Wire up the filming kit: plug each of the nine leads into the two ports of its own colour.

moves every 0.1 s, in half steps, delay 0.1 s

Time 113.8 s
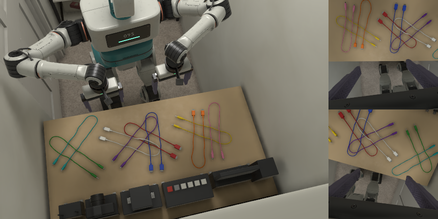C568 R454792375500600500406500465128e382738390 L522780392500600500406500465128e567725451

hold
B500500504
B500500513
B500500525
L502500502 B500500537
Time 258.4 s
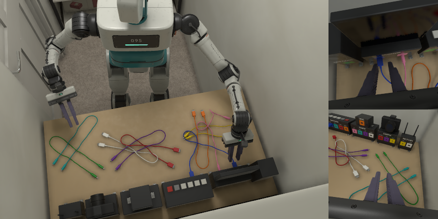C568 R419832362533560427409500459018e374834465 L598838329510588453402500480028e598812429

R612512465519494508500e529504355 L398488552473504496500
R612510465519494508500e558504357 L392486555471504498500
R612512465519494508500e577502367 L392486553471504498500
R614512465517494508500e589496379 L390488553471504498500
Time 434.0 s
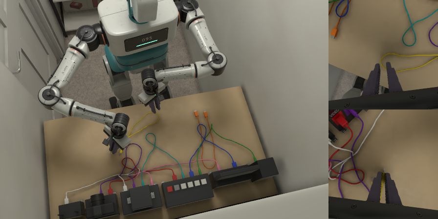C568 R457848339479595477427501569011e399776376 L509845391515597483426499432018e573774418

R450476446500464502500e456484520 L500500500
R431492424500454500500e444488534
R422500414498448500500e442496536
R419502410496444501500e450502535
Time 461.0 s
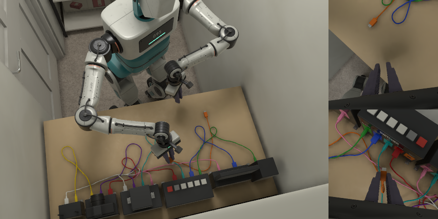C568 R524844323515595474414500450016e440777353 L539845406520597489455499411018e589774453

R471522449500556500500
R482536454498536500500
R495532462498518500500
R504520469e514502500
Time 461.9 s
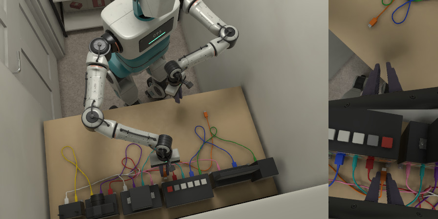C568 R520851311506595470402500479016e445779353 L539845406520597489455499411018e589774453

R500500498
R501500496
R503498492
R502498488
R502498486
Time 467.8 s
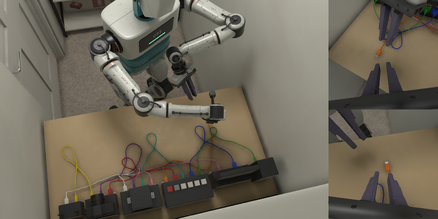C568 R573842386499595531600500502025e501778375 L555833404542582461432500427018e594762460

R515502522498472500500
R507502507498488500500
R502500502
hold
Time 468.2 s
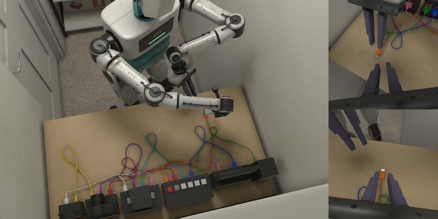C568 R576842391493595530598501521025e506778381 L555832404542582461432500427018e594762460

hold
hold
R500506500502498498500
R500516498502496498500
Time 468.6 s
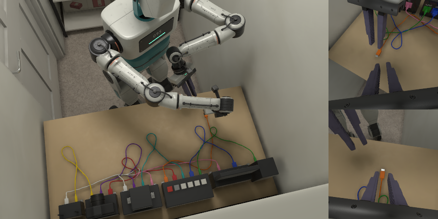C568 R576842391494595530598500522025e506778380 L555832404542582461432500427018e594762460

R500538498
R500556500
R500566500
R500562500
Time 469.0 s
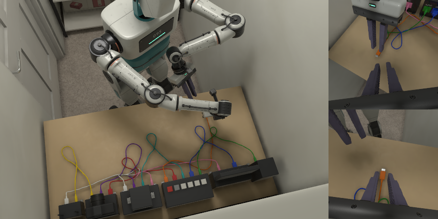C568 R576853391493595531597499523025e506784382 L555833404542582461432500427018e594762460

R500544502
R502522500
R502508500
hold
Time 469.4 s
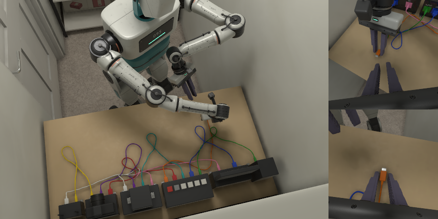C568 R576859391493595531597499523025e507787383 L555832404542582461432500427018e594762460

hold
R500500500500500500475
hold
hold
hold
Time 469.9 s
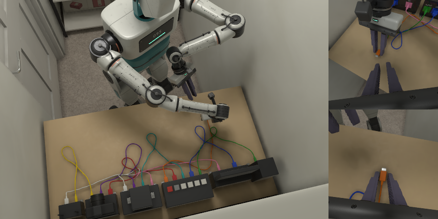C568 R576859391493595531597499523016e507787383 L555833404542582461432500427018e594762460

hold
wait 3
R500490498
R499476494
R495450491500506500500e487470478
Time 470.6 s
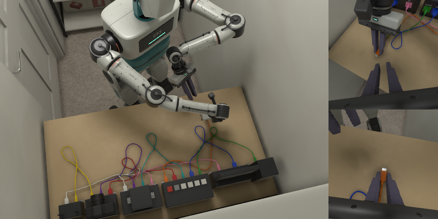C568 R576857390494595531597499523016e507786383 L555833404542582461432500427018e594762460

R486434488500514500500
R468444486500526500500
R450464489500540502500
R434478491502550502500
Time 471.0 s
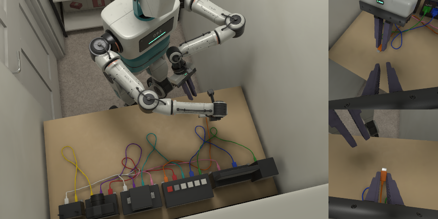C568 R570846388500595530600499503016e495781370 L555833404542582461432500427018e594761460

R423490494502558500500
R413500496502566500500e375504438
R404504495502572502500e366500451
R400506493502576502500e364500466
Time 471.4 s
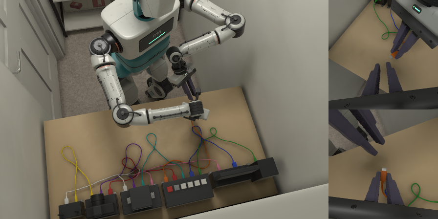C568 R551844386515595527590498456016e467782356 L555833404542582461432500427018e594761460

R398506493502578502500e366496480
R400504493502576502500e376490492
R400504491502574502500
R406504488502570502500
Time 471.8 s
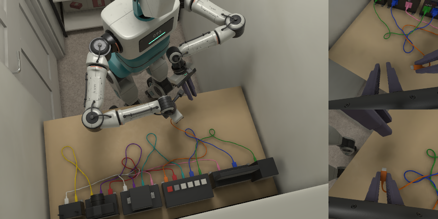C568 R529845384528595515550499414016e438781353 L555833404542582461432500427018e594761460

R422502478502562502500
R438496462502558502500
R451488432500560502500
R455484405500564502500
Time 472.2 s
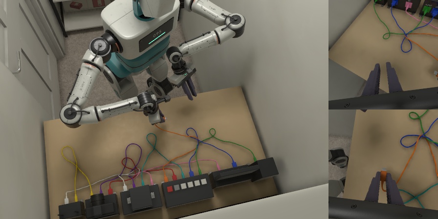C568 R515844374532595501506500400016e420779358 L555833404542582461432500427018e594761460

R455480387500570502500
R452478381500574502500
R450476380500574502500
R448478380500574500500
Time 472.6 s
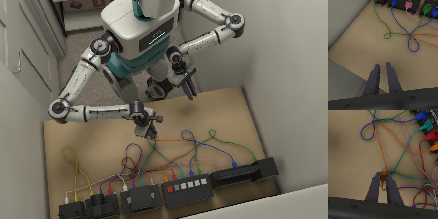C568 R504840349527595486453500412016e411777361 L555833404542582461432500427018e594761460

R448478380498576500500e492486503
R448478380498574502500
R448476384498572502500
R454480395500568502500
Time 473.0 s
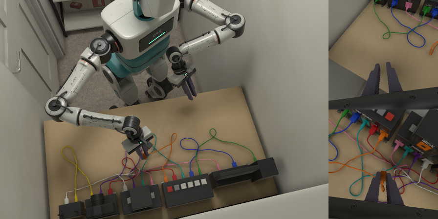C568 R493835323515595474413500451016e411775361 L555832404542582461432500427018e594761460

R464486412498554500500
R478494428498534500500
R493502444498516500500
R503506459498506500500
